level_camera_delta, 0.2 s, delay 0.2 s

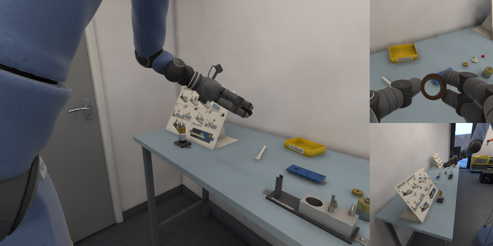R 194 146 654, 86 51 4, 6 -1 -100, 26, tips 0 -24 176, 15 24 178, -15 25 178. Base. Camera 389, -1 28 96, 100 3 0

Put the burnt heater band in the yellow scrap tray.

R577531537496486511485t500509497i500494499m500492498 B500500500
